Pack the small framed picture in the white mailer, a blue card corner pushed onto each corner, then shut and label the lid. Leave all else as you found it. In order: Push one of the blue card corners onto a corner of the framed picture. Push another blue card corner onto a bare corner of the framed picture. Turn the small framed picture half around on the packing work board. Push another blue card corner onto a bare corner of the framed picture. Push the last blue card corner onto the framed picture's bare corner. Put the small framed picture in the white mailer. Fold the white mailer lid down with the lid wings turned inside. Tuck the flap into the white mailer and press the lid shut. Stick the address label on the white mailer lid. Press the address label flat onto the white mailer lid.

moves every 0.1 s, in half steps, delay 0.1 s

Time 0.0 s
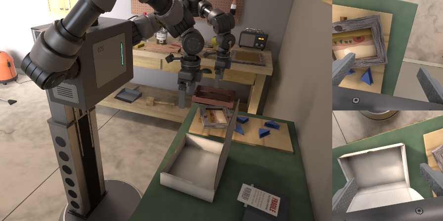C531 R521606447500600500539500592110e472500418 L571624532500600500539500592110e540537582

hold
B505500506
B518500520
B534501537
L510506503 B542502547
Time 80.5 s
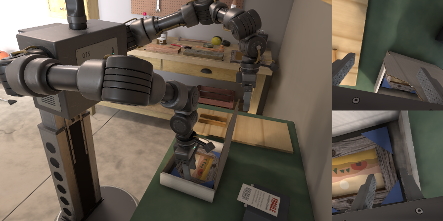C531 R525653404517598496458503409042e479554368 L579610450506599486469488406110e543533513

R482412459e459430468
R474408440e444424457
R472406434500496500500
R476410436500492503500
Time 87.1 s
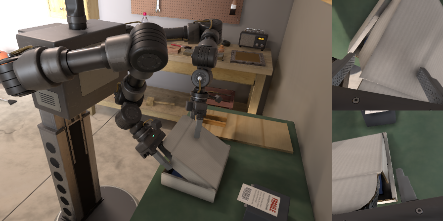C531 R508643401568565468461496408030e488546407 L531640445491595471505471404110e551559523

R467484489511504509500e483454473
R465486461519510509540e472448431
R473472453529518509540e445430360
R484454457539524509540e408426302
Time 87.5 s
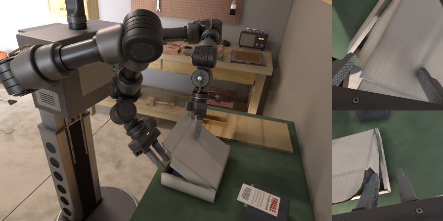C531 R501639397562573471456502410030e484538400 L531640445491595471505471404110e551559523

R498444474548532515540e376432298
R511436492556540526540e364444330
R525438511563550536540e389460388
R533448525563560543535
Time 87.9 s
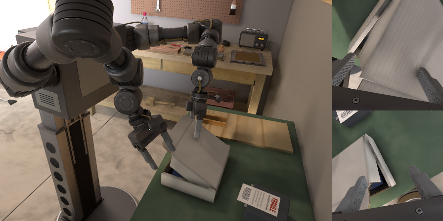C531 R501627392546588486433524430083e462523363 L531640445491595471505472404110e551559523

R541466539557568545500
R542486551549574546500
R539508568536578546500
R538524586525580544500
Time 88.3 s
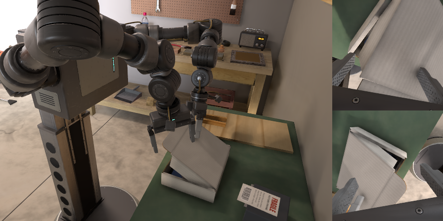C531 R510621401513599509402514483110e457523357 L531640445491595471505472404110e551559523

R533532593515572538500e576550564
R522536585511560532500e562548559
R509538563505542524500
R495540541500526517500
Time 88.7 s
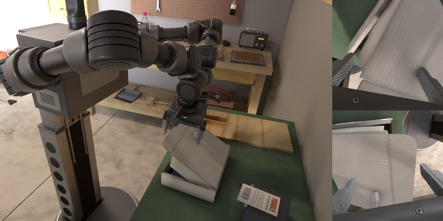C531 R515628419493598518406487532110e472534370 L531640445490595471505471404110e551559523

R489538523498514511500 L507498503
R487534512496506505500 L512490503
R487528507495502504500 L526476501
R491520504 L541462495
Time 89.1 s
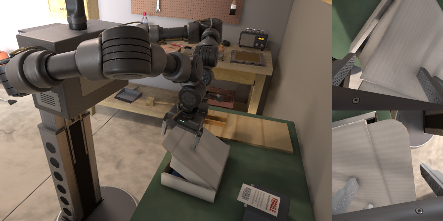C531 R514635424487598517411481541110e478541375 L533639446491595472505472404110e551559523

R492518503498498501500 L560462481500502497500e495468489
R492516503498498501500 L575472463500504497500e494474468
R494514502 L573496444501512492500e493490443
R496510501500498503500 L562520433503524483500e490498421
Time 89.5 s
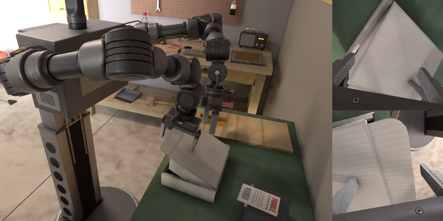C531 R512638425487598514411482541110e479542376 L546632440492596472503473404110e550553521

R497506500 L550538426504532478500
L544546421504536475500
L541550423504538475500
L537548429504534475500
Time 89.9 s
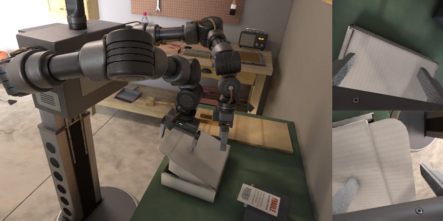C531 R512639425486598514411482541110e479543377 L556640425500597476476477406110e547554502

L529538444502526479500
L517524463501518487500
L509512481500510493500
L503506493
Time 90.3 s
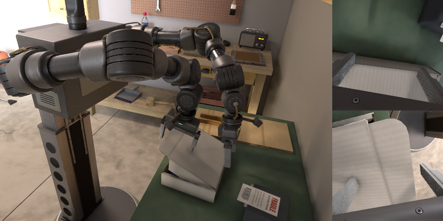C531 R512639425486598514410482541110e479543377 L562647414507597477457482411110e542559487

L502502499
hold
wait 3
L502502499
hold
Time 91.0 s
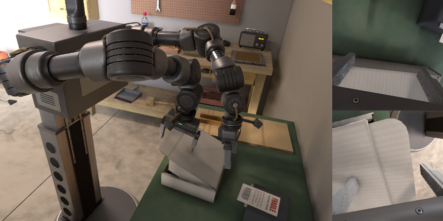C531 R512639425486598514411482541110e479543376 L562648414508597477457483412110e541559486

hold
hold
R503498498499500506492 L498510497
R506492495500500510486 L495522496
R506492495501500509500 L496538498
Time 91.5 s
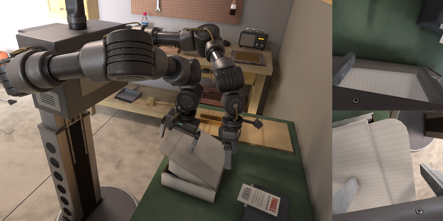C531 R512639425485598514411481541105e480543377 L562648414508597477457483412110e541560486

R505496496502498506500 L496550498
R505498496502500506500 L494546499
R508500497504500505500 L493530500
R514500495502500503500 L494514502
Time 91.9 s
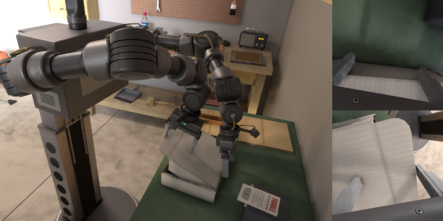C531 R513638424479597515412475540096e481543380 L561658413508597477457483412110e541566484

R520502493
R523506491497500492500 L498504501
R525512490493502483500
R524522492486502471500
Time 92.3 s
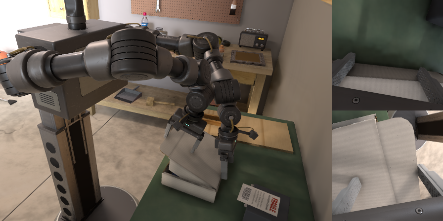C531 R514638423477596516412473539099e481544381 L561659413509597477457483412110e541567484

R524528492482502459500
R527530493480504452506e493490490
R529528492480504452500
R530528490482504459500
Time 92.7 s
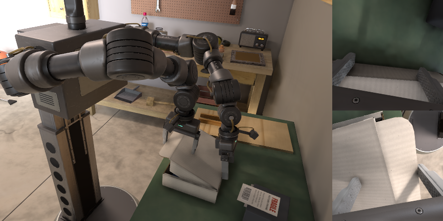C531 R515642422500600505409497540100e480542378 L561659413510597477457483411110e541567484

R530526490485502466500 L492504503
R530524490491502477500
R530520490495502486500
R529516492
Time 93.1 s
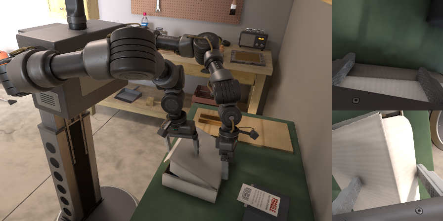C531 R519647421523597495411523540097e481543380 L561659413510597477457483411110e541567484

R526512491
hold
R510504497
hold
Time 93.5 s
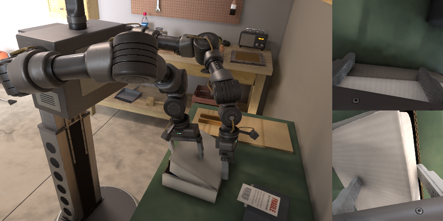C531 R523649419525597494412525540097e482545380 L561659413509597477457483411110e541567484

R504502499
hold
hold
R500504500504500505500
R496508501507498513500
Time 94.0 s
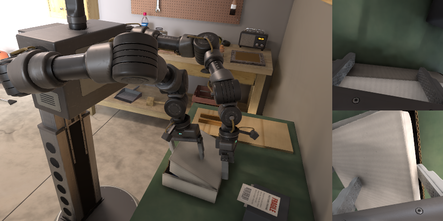C531 R524649419525597494412525540097e482545380 L561659413509597477457483411110e541567484

R496512501510498520500
R496518501512498526510
R494524502516498533500
R494530502519500536508
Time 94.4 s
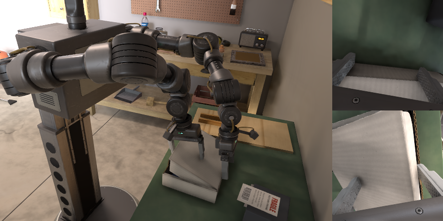C531 R523648419519598496410519540099e482546380 L561659413510597477457483411110e541567484

R494532502519500536500
R497522500516500528500e506522501
R497518500511500519503
R497514500507500513500
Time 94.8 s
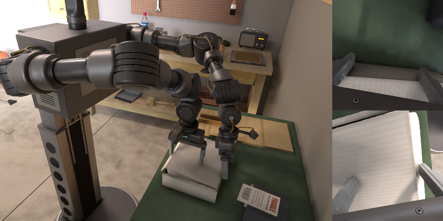C531 R522652420501600505409499541106e483550380 L561659413509597477457483411110e541567484

R497512500505500511500
R499514498504500509500
hold
hold
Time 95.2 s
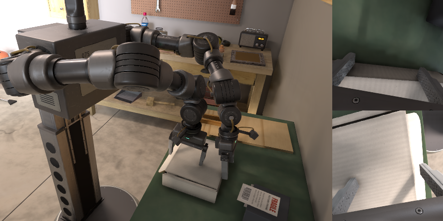C531 R521652420496600507409493541109e483551380 L561659413509597477457483411110e541567484

hold
hold
R499518498
R499522498
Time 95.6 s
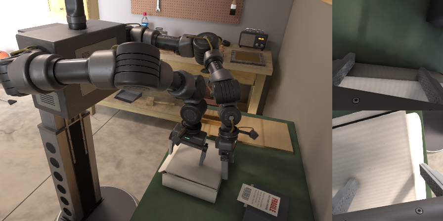C531 R521652420496600507409493541109e483551380 L561659413509597477457483411110e541567484

R499526498
R499528498
R499528498
hold
